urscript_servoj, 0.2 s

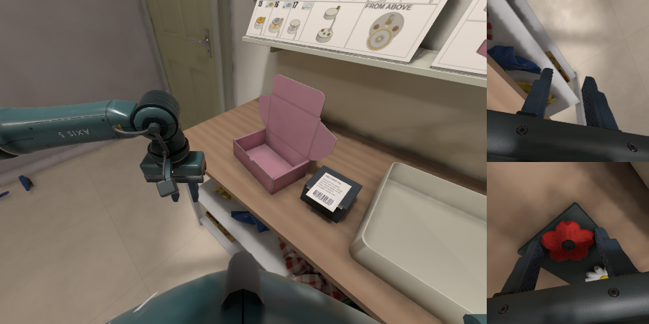R joints 104 128 -105 79 -104 75 -150, 72 -762 28, 4 -20 -98, 98 22 -1, 61. L joints 92 42 -88 122 -87 93 -101, 368 135 121, 0 2 -100, 1 100 2, 35. Torso joints 295. Base. Head 0 43. Camera 112 0 468, 73 0 -68, 0 -100 0
servoj([1.8233, 2.2413, -1.8300, 1.3728, -1.8220, 1.3060, -2.6120]) # right
rq_move(113) # right
servoj([1.6070, 0.7369, -1.5437, 2.1209, -1.5268, 1.6174, -1.7619]) # left
rq_move(173) # left
set_torso([0.295])
set_base([0.000, 0.000, 0.0000])
set_head([-0.0017, 0.7500])

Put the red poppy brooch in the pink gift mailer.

rq_move(120) # right
rq_move(172) # left
